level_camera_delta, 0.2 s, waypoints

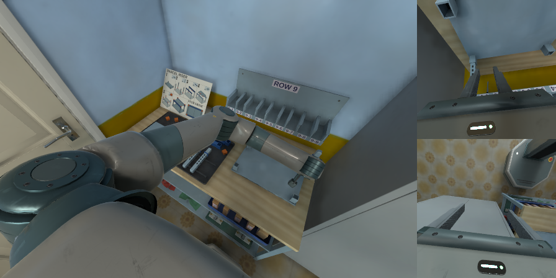R 578 535 -104, 0 100 0, -82 0 57, 128. L 439 660 414, 37 76 53, -83 0 56, 40. Base. Head 34 49. Camera 1576, 0 75 66, 100 0 0

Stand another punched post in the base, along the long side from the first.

R500500500500500500500 L431511515480500513500 B500500500 E499500
